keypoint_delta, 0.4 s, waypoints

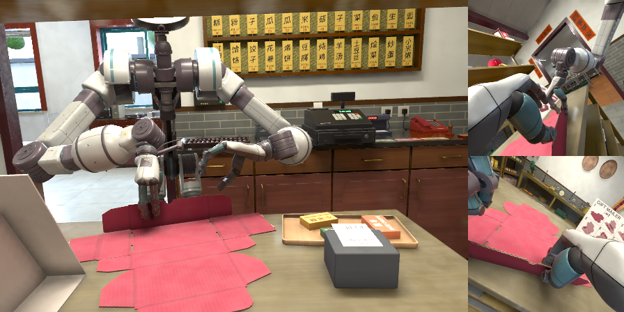R -246 340 932, 2 99 -11, 4 -11 -99, 0, tips 19 46 153, 31 61 154, 6 68 154. L -74 259 1002, -64 71 -29, 64 70 30, 60, tips 22 -17 153, 30 -98 155, 6 -98 154. Base. Camera 386, -1 19 98, 100 4 0

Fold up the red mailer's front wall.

R501514500498501500498501500t505527489i497483492m501491496 L498498506503504499498498495t500500500i500500500m500500500 B500500500
